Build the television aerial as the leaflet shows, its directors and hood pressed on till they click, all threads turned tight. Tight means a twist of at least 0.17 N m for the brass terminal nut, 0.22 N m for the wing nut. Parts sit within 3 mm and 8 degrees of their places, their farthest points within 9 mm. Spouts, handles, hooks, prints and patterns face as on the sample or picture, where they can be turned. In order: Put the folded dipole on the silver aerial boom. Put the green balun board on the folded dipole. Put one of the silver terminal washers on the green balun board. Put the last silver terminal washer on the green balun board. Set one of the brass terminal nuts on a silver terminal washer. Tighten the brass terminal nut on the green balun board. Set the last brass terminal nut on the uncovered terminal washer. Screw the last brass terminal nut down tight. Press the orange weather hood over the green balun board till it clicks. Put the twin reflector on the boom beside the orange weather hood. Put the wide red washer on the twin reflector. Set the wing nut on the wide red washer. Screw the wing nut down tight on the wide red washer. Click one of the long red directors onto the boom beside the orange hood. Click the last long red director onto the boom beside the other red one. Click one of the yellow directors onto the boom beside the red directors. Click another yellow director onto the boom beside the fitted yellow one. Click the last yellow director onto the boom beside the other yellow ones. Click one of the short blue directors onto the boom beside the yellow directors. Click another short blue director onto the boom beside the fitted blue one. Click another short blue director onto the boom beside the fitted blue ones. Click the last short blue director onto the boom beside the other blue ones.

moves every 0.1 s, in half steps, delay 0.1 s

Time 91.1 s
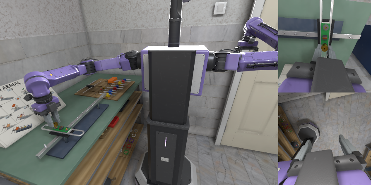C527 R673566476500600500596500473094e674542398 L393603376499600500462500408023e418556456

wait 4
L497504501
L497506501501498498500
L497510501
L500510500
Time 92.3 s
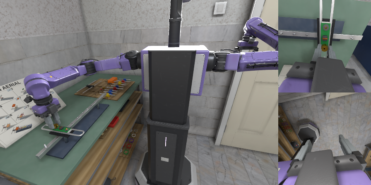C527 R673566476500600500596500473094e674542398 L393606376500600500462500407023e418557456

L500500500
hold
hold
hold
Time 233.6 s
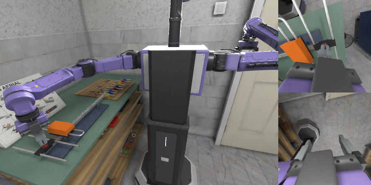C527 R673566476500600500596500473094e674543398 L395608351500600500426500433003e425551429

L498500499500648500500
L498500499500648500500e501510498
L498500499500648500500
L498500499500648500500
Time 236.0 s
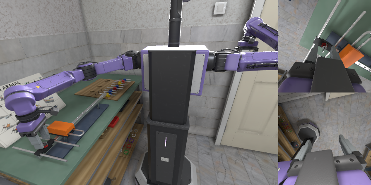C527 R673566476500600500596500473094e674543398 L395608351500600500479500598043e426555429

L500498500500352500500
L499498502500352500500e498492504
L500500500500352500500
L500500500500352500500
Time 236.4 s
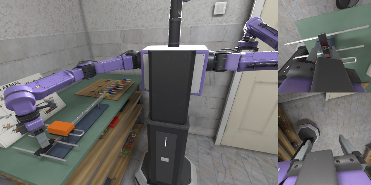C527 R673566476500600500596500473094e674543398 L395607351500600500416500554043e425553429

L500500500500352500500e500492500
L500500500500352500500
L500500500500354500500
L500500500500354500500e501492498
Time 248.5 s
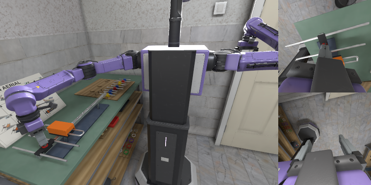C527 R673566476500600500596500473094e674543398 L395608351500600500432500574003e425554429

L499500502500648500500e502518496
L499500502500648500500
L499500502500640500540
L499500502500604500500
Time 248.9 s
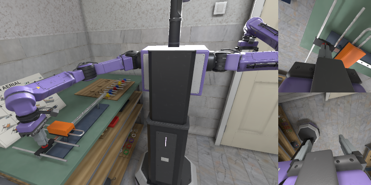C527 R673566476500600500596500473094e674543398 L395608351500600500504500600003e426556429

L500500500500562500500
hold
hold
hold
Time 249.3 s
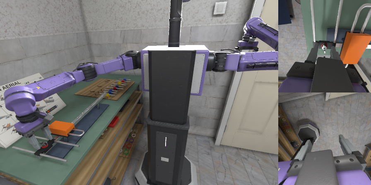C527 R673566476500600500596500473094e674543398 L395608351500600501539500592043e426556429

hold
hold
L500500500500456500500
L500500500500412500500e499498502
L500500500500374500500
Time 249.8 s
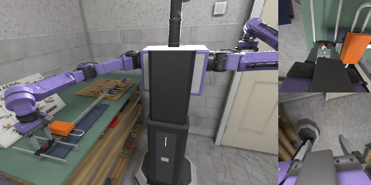C527 R673566476500600500596500473094e674543398 L395608351500600501537500593043e426556429

L499500502500360500500
L499500502500356500500e498492505
L500500500500354500500
L500498500500352500500
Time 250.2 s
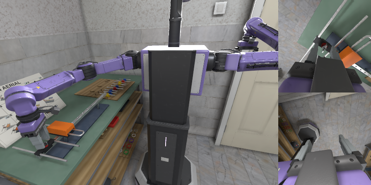C527 R673566476500600500596500473094e674543398 L395608351499600500469500595043e425555429

L498498499500352500500e500494500
L500498500500352500500
L500500500500352500500
L500500500500352500500
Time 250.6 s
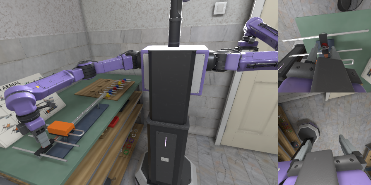C527 R673566476500600500596500473094e674543398 L394608351500600500411500546043e425553429

L500500500500352500500e500490500
L500500500500354500500
L500500500500354500500
L500500500500352500500e502494496
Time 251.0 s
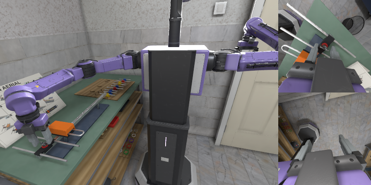C527 R673566476500600500596500473094e674543398 L395608351500600499405500469043e425552429

L500500500500360500500
L500500500500396500500
L500500500500438500500
hold
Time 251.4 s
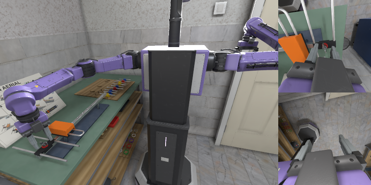C527 R673566476500600500596500473094e674543398 L395608351500600500450500413043e425551429

L500498500500492500460
L500500500500498500460
L500500500500500500472
hold
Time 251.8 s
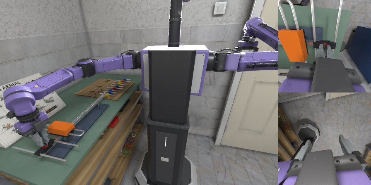C527 R673566476500600500596500473094e674543398 L395608351501600500461500408003e425550429

L500500500500508500500
L500500500500544500500
L500500500500586500500e501508503
L500500500500622500500
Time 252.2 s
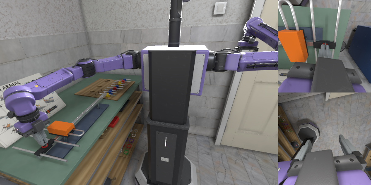C527 R673566476500600500596500473094e674543398 L395608351501600500456500410003e425550429

L500500500500638500500
L500500500500644500500e500512500
L500500500500646500500
L500500500500648500500
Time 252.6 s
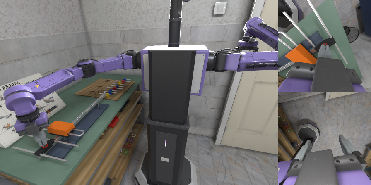C527 R673566476500600500596500473094e674543398 L395608351500600500410500457003e425551429

L500500500500648500500
L500500500500648500500e501512498
L500500500500648500500
L498500499500648500500
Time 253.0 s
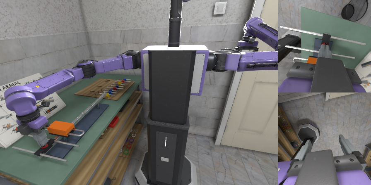C527 R673566476500600500596500473094e674543398 L395608351500600500406500533003e425553429

L498500499500648500500e503512497
L498500499500648500500
L498500499500648500500
L497500501500648500500e503512499
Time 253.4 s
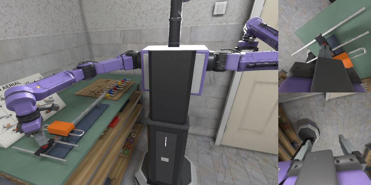C527 R673566476500600500596500473094e674543398 L395608351499600500457500590003e425555429

L497500501500642500540
L497500501500604500500
L497500501500562500500
hold
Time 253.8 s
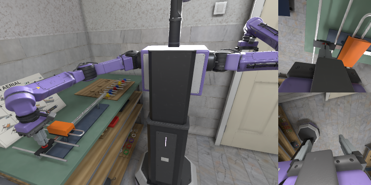C527 R673566476500600500596500473094e674543398 L395608351500600501529500596003e426556429

hold
L500500500
hold
hold
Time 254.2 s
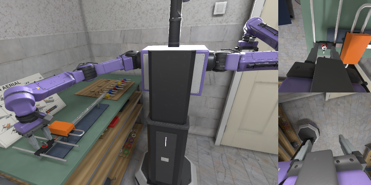C527 R673566476500600500596500473094e674543398 L394608351500600501540500592043e426556428

L503500499500456500500
L501500498500412500500e500498500
L501500498500376500500
L500500500500360500500
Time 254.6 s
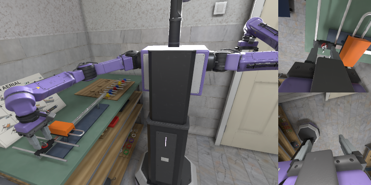C527 R673566476500600500596500473094e674543398 L395608351500600500516500599043e426556429

L500500500500356500500
L502500501500352500500e498490505
L500500500500352500500
L502500501500352500500
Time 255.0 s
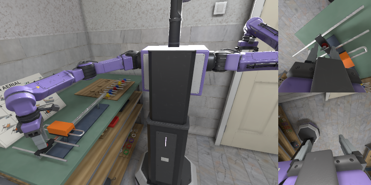C527 R673566476500600500596500473094e674543398 L395608351499600500443500582043e425554429

L500500500500352500500e499494502
L500500500500352500500
L502500501500352500500
L500500500500354500500e500490500
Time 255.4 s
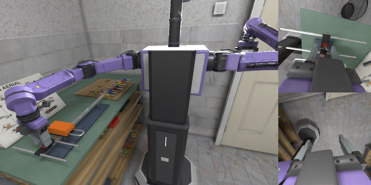C527 R673566476500600500596500473094e674543398 L395608351500600500402500518043e425553429

L500498500500354500500
L500500500500352500500e502498496
L500500500500352500500
L500500500500360500500
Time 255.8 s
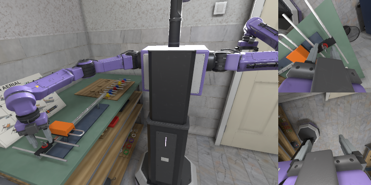C527 R673566476500600500596500473094e674543398 L395608351500600500418500443043e425551429

L500500500500396500500
hold
L500500500500474500500
L500500500500492500460
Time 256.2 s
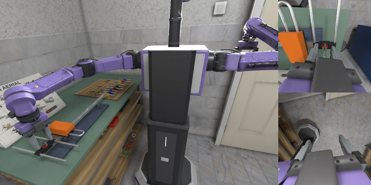C527 R673566476500600500596500473094e674543398 L395608351501600500459500409043e425550429

L500500500500498500460
L500500500500500500472
hold
L500500500500506500500
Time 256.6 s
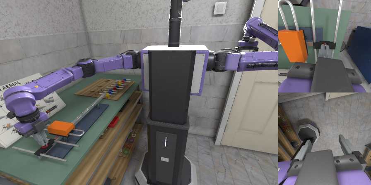C527 R673566476500600500596500473094e674543398 L395608351501600500460500408003e425550429

L500500500500544500500
L500500500500586500500e501508503
L500500500500622500500
L500500500500638500500
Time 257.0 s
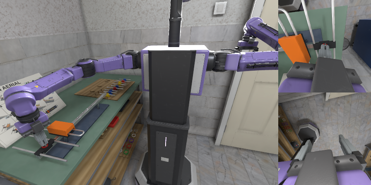C527 R673566476500600500596500473094e674543398 L395608351500600500439500421003e425550429

L500500500500644500500e500510500
L500500500500646500500
L502500501500648500500
L502500501500648500500e500512500
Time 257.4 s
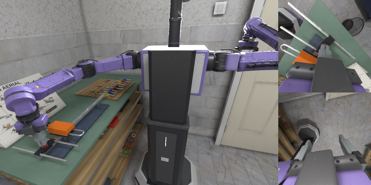C527 R673566476500600500596500473094e674543398 L395608350500600499401500485003e425552429

L502500501500648500500
L502500501500648500500
L502500501500648500500e502512496
L504500502500648500500
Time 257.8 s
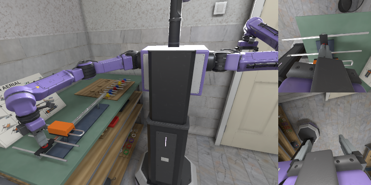C527 R672566476500600500596500473094e674543398 L395608351499600500419500559003e425553429

L504500502500648500500
L504500502500648500500e502514496
L504500502498648499500
L504500500498640499540
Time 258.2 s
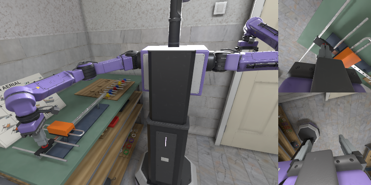C527 R672566476500600500596500473094e674543398 L394608351499600500485499599003e425555429

L504500500498604499500
L503500499500562500500
hold
hold
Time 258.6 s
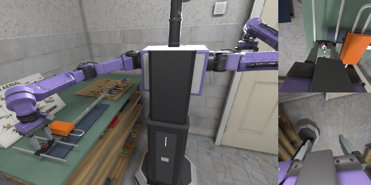C527 R673566476500600500596500473094e674543398 L395608351500600500538500593043e426556429

hold
hold
hold
L500498500500456500500e501504503
L499498502500412500500
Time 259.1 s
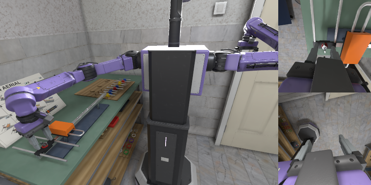C527 R673566476500600500596500473094e674543398 L395608351499600500540500592043e426556429

L499500502500374500500
L499500502500360500500
L499500502500354500500e497492501
L500500500500354500500
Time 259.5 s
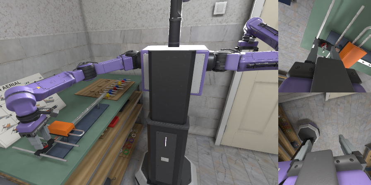C527 R673566476500600500596500473094e674543398 L395608351499600500488500599043e425555429

L498498499500352500500
L498500499500352500500
L500498500500352500500e499490502
L500500500500352500500
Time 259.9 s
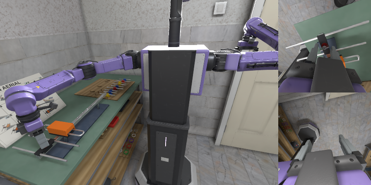C527 R673566476500600500596500473094e674543398 L395608351500600500422500562043e425553429

L500500500500354500500
L500500500500354500500e501496498
L500498500500352500500
L500500500500352500500
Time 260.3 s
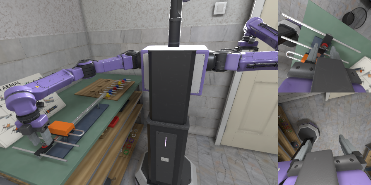C527 R673566476500600500596500473094e674543398 L395608351500600499401500489043e425552429

L500500500500352500500
L500500500499360502500e500494500
L500500500499396502500
hold
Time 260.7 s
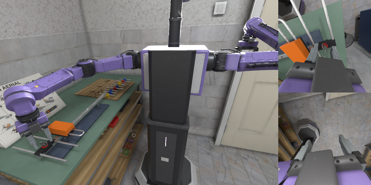C527 R673566476500600500596500473094e674543398 L395608351501600500438500422043e425550429

L500500500500474500500
L500500500500492500460
L500500500500498500460
L500500500500500500475
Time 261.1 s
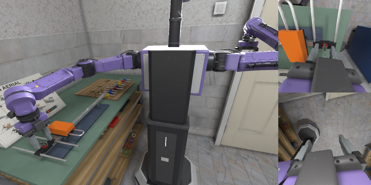C527 R673566476500600500596500473094e674543398 L395608351500600500460500408025e425551429

hold
hold
hold
L500500500500542500500
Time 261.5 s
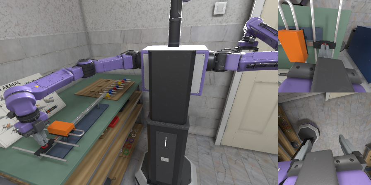C527 R673566476500600500596500473094e674543398 L395608351500600500460500408003e425551429

L500500500500584500500
L500500500500620500500e501510498
L500500500500636500500
L500500500500640500500
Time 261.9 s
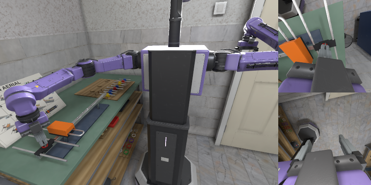C527 R673566476500600500596500473094e674543398 L395608351500600500427500432003e425551429

L500500500500642500500
L500500500500642500500e501508498
L500500500500642500500
L500500500500644500500
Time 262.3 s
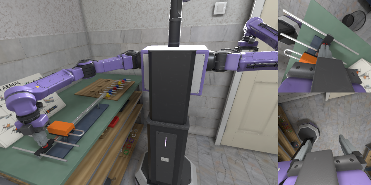C527 R673566476500600500596500473094e674543398 L395608351500600500400500500003e425552429

L500500500500644500500e502512496
L500500500500644500500
L500500500500642500500
L500500500500642500500e503512499
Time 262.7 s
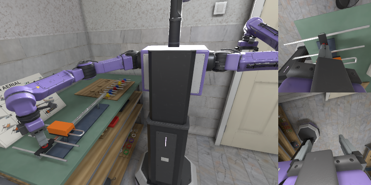C527 R673566476500600500596500473094e674543398 L395608351499600500428499569003e425554429

L500500500500640500500
L500500500500630500500
L500500500500614500500
L500500500500592500500
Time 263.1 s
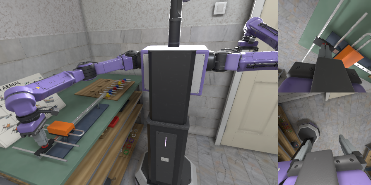C527 R673566476500600500596500473094e674543398 L395608351500600501492499600003e426555429

L500500500500572500500e502508501
L500500500500552500500
L500500500500536500500
L500500500500522500500
